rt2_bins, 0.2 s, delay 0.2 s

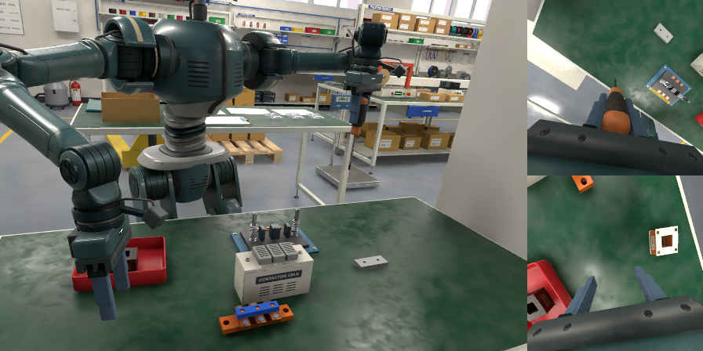R 489 -423 85, 15 4 -99, 82 -57 10, 66. L 417 256 299, 0 0 -100, 6 -100 0, 29. Base. Camera 960 -567 470, -69 63 -35, 65 75 8

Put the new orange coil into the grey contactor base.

0 156 116 131 130 123 122 103 128 128 128 128 128 128 253 128 128 128
